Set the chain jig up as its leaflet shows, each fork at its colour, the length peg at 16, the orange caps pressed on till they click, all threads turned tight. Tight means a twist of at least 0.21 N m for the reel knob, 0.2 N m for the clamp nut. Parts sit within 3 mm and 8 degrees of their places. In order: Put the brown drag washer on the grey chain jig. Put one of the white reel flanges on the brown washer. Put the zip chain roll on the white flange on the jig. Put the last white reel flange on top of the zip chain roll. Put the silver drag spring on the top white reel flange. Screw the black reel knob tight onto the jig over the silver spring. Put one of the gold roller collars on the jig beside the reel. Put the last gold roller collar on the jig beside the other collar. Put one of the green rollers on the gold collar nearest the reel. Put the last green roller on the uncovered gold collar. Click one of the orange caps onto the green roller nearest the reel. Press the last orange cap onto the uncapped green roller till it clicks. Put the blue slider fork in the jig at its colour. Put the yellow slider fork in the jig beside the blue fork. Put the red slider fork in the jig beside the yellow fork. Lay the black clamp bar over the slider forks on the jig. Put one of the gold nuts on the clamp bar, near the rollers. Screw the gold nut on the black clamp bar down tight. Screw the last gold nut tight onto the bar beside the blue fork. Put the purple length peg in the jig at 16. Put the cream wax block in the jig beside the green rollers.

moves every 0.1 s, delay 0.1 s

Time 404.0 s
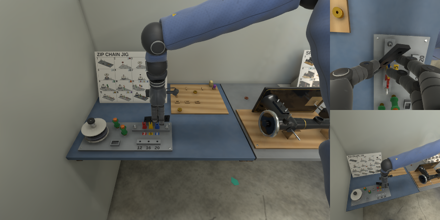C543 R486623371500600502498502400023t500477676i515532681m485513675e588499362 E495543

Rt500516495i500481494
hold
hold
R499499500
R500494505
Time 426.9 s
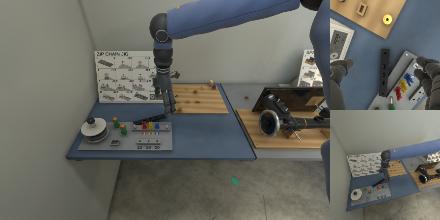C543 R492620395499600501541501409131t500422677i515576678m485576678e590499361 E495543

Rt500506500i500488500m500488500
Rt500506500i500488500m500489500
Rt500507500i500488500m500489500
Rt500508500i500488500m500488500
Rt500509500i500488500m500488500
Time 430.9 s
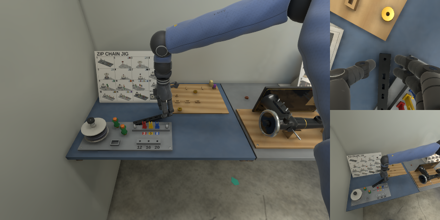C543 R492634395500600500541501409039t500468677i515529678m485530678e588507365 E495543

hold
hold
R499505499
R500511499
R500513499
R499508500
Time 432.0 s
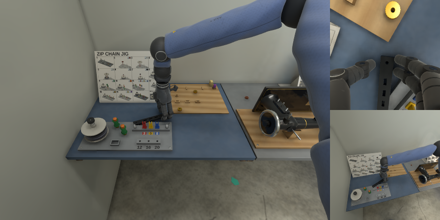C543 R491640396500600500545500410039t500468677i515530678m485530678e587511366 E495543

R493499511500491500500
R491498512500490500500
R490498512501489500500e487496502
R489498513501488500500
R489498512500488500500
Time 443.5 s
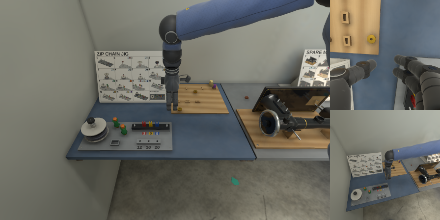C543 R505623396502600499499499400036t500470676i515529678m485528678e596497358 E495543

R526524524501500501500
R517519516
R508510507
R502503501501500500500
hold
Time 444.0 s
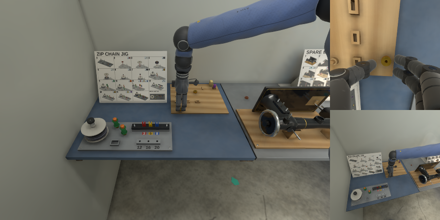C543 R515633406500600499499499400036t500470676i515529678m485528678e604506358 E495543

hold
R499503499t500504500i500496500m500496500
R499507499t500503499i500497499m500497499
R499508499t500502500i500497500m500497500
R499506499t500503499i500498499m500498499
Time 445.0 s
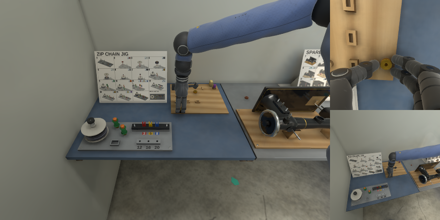C543 R515638406500600500499500400023t500477676i515523677m485522677e604509360 E495543

hold
Rt500504500i500495500m500495500
Ri500495500m500495500
Rt500504500i500495500m500495500
Rt500504500i500495500m500495500
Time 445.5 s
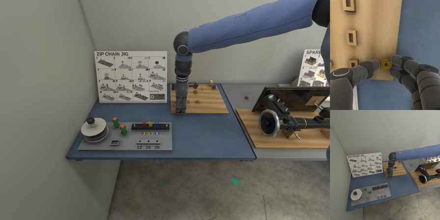C543 R515638406500600500499500400020t500478676i515520678m485520678e604509360 E495543

Rt500504500i500499500m500495500
Rt500499500m500495500
Rt500502499i500497499m500499499
Rt500505498i500494498m500497498
R498497498t500505499i500496499m500499499
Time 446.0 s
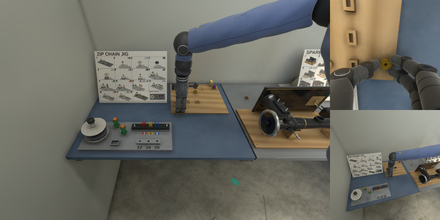C543 R515638406500600500499500400017t500479677i515519678m485517678e604509360 E495543

R495492497t500505499m500498499
R487486492500498500500
R476481485500496500500t500505498i500496499m500496499e486488501
R465478479500495500500i500495499e478485503
R457477474500494500500t500505498e473487505
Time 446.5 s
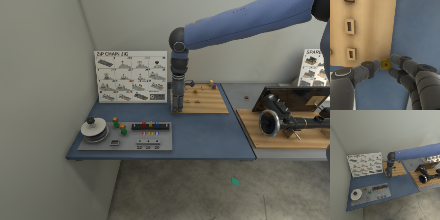C543 R508632402500600500503500400015t500480677i515518678m485517678e601506359 E495543

R454478472500493500500e470489506
R454480471500493500500t500506498i500495498e467488505
R453482471500493500500e466488505
R453484471500493500500e464491505
R452486470499492500500e463492505
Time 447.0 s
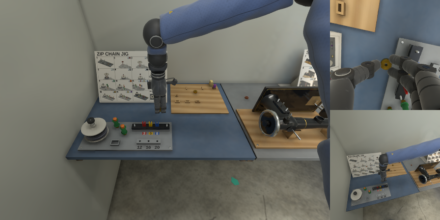C543 R485622388500600501515501401015t500480676i515518678m485517678e585498362 E495543

R452489470499492500500m500496499
R452495471500493500500t500507498
R453504471500493500500i500495498m500495498
R462512476500494500500
R477519485e478513507
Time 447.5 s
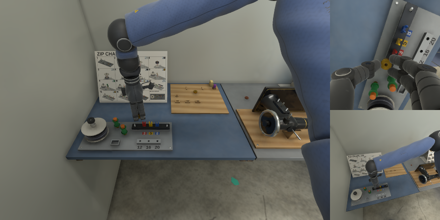C543 R460621373501600500528500404015t500480677i515518678m485516678e563495365 E495543

R490517493500499501500e491513506
R497508497e499507503
hold
R499499499
hold
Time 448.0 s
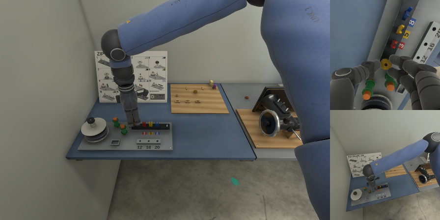C543 R457626370500600500530500405014t500480677i515518678m485516678e557498366 E495543

hold
hold
R499499499502500500500
R499499498504500499500
R499500497504500499500
R499501497503500499500
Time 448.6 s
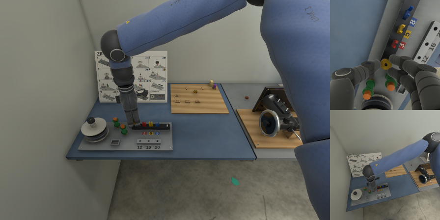C543 R456626370500600503530503405014t500480677i515518678m485516678e556498366 E495543

R499502499
R499503499i500497500m500498500
R499504499t500500501i500499500m500500501
R499503498t500500501
Rt500501500i500499500m500499500
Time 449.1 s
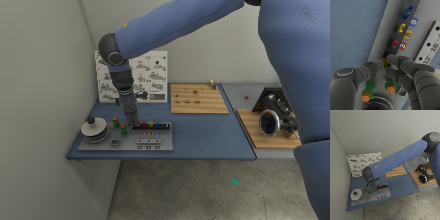C543 R456628370501600506530505405004t500486675i515512676m485512677e554498367 E495543

hold
R499499499t500502499
Ri500499500m500499500
hold
hold
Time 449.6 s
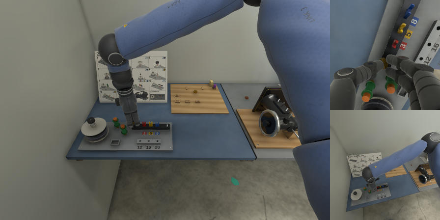C543 R456628370501600506530505405003t500486675i515511676m485511677e554498367 E495543

hold
Rt500501500
R500499498t500500501i500501501m500501501
R500498497
Rt500501500m500499500
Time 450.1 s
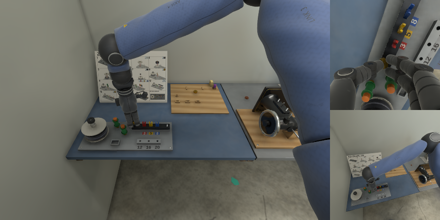C543 R456628370501600506530505405003t500486675i515511677m485511677e554498367 E495543

R500500498t500502499i500499499
R500501499
R500501499t500502499
hold
R499499499
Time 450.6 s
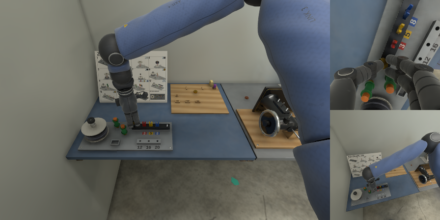C543 R456628370501600506530505405002t500486675i515511676m485510677e554498367 E495543

hold
Ri500499501
Rt500502500
Ri500499500m500499499
hold
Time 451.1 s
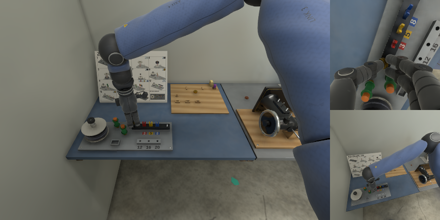C543 R456628370501600506530505405001t500487675i515510677m485510677e554498367 E495543

R499495498t500503500i500499500m500498500
R499492497t500502499i500499500m500499500
R499492498t500502499
Rt500502499i500498499m500498499
Rt500498502i500500501m500501501
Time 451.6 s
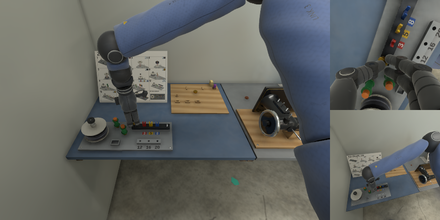C543 R456626369501600505530505405000t500489675i515509677m485509677e555497366 E495543

Rt500500502i500498501m500499501
Rt500501502m500498502
Rt500501501i500501501m500501501
Rt500503499i500498499m500498499
R499499499501500499500t500506497i500495498m500495498
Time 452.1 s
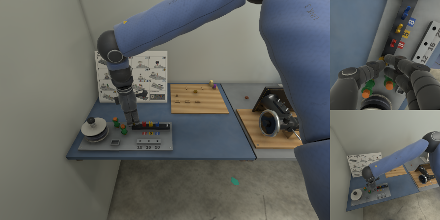C543 R456626369501600505530505405000t500490677i515508678m485508678e555497366 E495543

R498499499t500507497i500494498
R497499498501500498500
R498500498t500501500i500499500m500499500
R498500499501500499500m500499500
R499501499m500499500
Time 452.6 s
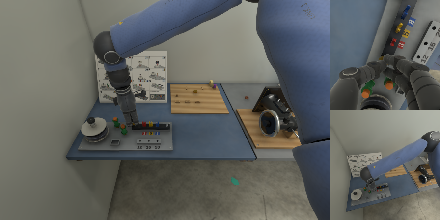C543 R456626369503600507530505405000t500492676i515506677m485506678e552496366 E495543

R499503499t500504498i500496499m500497499
R499499499
Rt500503499i500497500
Rm500498499
Ri500498499
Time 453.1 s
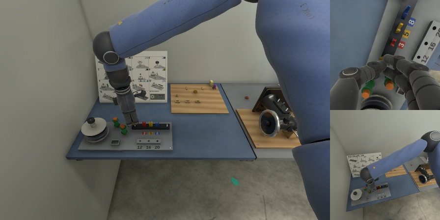C543 R456626369504600507530506405000t500492676i515505678m485505678e552496366 E495543

hold
hold
R499497499
R500495499t500499499i500502500m500502500
R500493499t500488501i500513501m500513501
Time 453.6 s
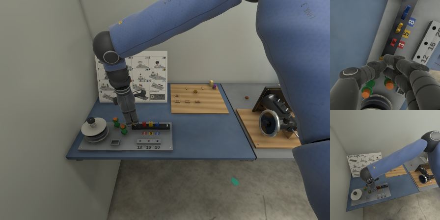C543 R456625369503600507530506405000t500492676i515505677m485506678e552496366 E495543

R500493499499500500500t500484501i500513500m500513500
R499492500497500501500t500481501i500520501m500519501
R500491502496500502500m500514500
R501493503496500502500i500509500
R501495502496500502500
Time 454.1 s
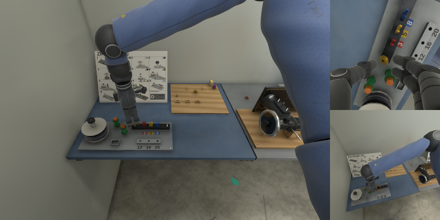C543 R456622370501600503530503405033t500471677i515526678m485526678e555495365 E495543

hold
R499498500
hold
hold
hold
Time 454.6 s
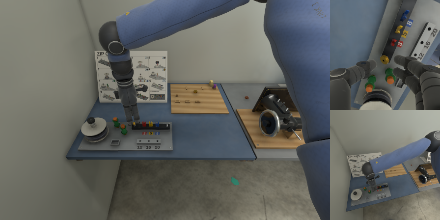C543 R456621370500600500530500405036t500470677i515528678m485529678e558496366 E495543

R498500497
R497502495
R496502494
R496502495
R497501495
R497502495
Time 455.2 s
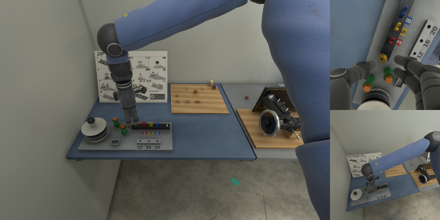C543 R455622369500600500530500405036t500470677i515528678m485529678e556497366 E495543

R497501494
R497502495
R499503496
R501504497
R502504497
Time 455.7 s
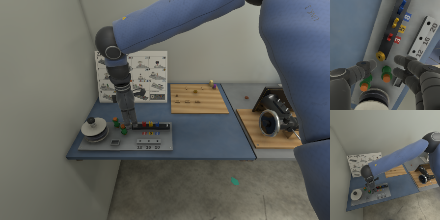C543 R454624367500600500530500405036t500470677i515528678m485529678e555498366 E495543

R502504497
R502504496
R502503496
R503501496
R504500496
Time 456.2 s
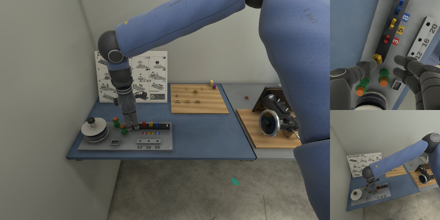C543 R456626365500600500530500405036t500470677i515528678m485529678e556499367 E495543

R504500495
R503499494
R503499495
R504499495
R504499495
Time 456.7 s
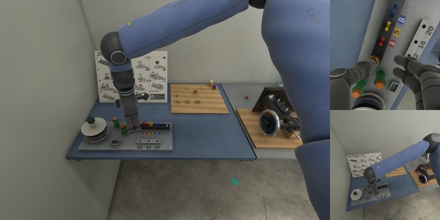C543 R458626364500600500530500405036t500470677i515528678m485529678e558499367 E495543

R503499495e506499500
R502499496e505499500
R501499498e503500500
Re501500500
hold
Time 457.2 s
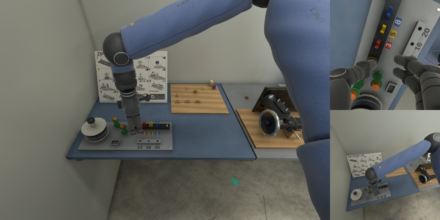C543 R460626362500600500530500405036t500470677i515528678m485529678e560499367 E495543

hold
R497498503
R494497507500499500500
R493498511
R494499513500500500500
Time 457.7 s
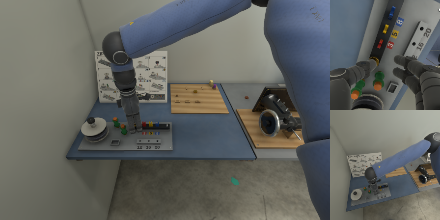C543 R459626364500600500530500405036t500470677i515528678m485529678e559498367 E495543

R495501514
R495503513
R496505507
R498506502
R499506499
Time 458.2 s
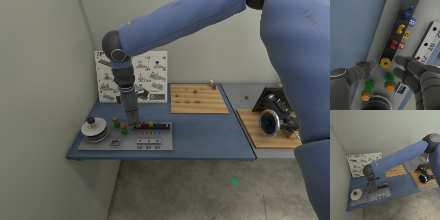C543 R457628370500600499530499405036t500470677i515528678m485529678e557500367 E495543

R499505499
hold
hold
hold
Rt500496500i500504500m500504500
R498499497
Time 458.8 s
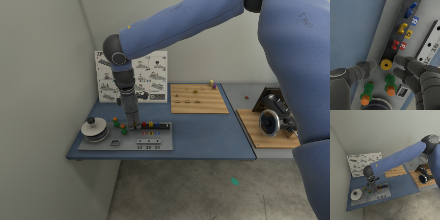C543 R456630370500600500530500405036t500470677i515528678m485529678e557502368 E495543

R493499488
R488499479i500502500
R491499476e492499500
R499499480
R507499494
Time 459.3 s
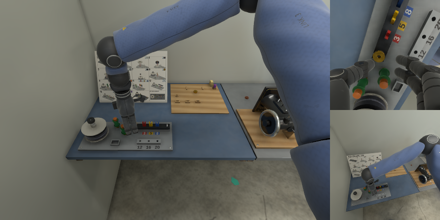C543 R453630364500600500530500405044t500466677i515532678m485532678e553502368 E495543

R511499507
R515500512
R520500508t500504499
R521500500t500507498
R519499495t500509498
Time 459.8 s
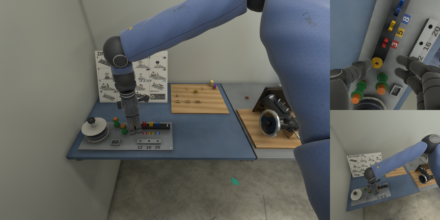C543 R459630365500600500531500405050t500460678i515533678m485532678e559501367 E495543

R508498501t500511498
R496498509t500510498
R484499511t500507499e486501502
R477500506e479501502
R476500494t500501500e478502502
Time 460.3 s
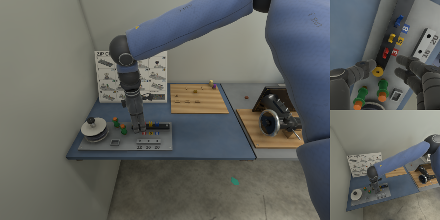C543 R461630368500600500530500405040t500470675i515533678m485532678e561502368 E495543

R480499485t500499500e482502501
R490498480
R500498482t500498500
R507499494t500497501
R510500507
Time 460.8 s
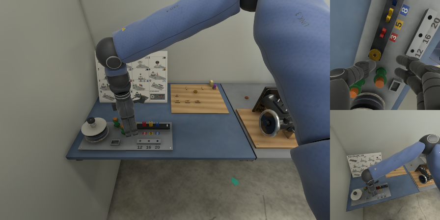C543 R454630362500600500530500405043t500468676i515533678m485532678e554501368 E495543

R515500512
R521501509
R522501500
R519500494t500508499
R508499501t500509498
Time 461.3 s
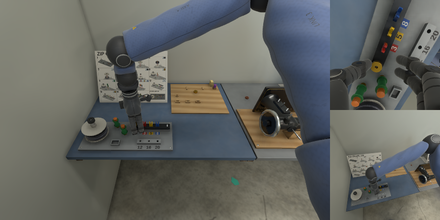C543 R461630365500600500531500405050t500460678i515533678m485532678e561501367 E495543

R496499509t500509498e497499500
R484499511t500507498
R477499506
R477500495t500501500
R481499485
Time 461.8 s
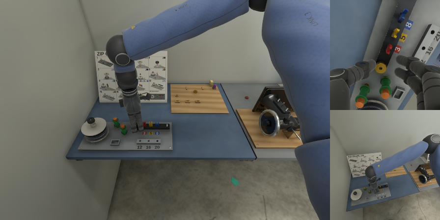C543 R458630368500600500530500405041t500470675i515533678m485532678e558501368 E495543

R490498480t500497501
R499498481t500497501
R506499494t500497501
R510500508
R515501512
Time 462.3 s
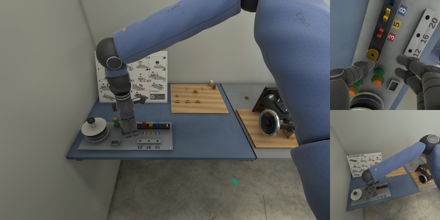C543 R454630362500600500531500405045t500465677i515533678m485532678e554501368 E495543

R521501508
R522500500t500505499e520500499
R519499495t500508498e516498498
R508499501t500509498
R496499509t500509498
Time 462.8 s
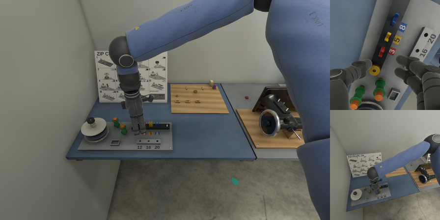C543 R463630365499600500530500405049t500461677i515533678m485532678e563501367 E495543

R484500511t500506499
R477500506
R476499495t500500501
R480498485t500498501
R490498480t500497501
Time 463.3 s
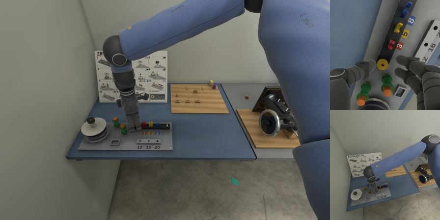C543 R456630368500600500530500405041t500470676i515533678m485532678e556502368 E495543

R500499482
R507500494t500498500
R510500507e512500500
R515500511e515498499
R520500508t500504499
